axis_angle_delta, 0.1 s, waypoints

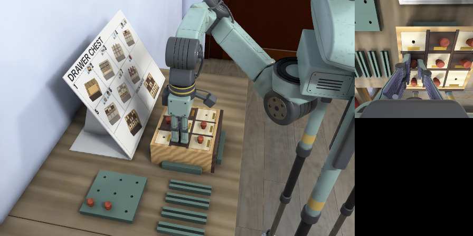R 510 154 98, 1 0 -100, 0 -100 0, 14. Base. Camera 382 802 720, 16 -74 -65, -98 -21 0

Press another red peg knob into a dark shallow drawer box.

position: 0.0 0.0 0.5; rotation: -0.05 1.00 0.08 0.8; gripper: 0.7
base: 0.0 0.0 0.0
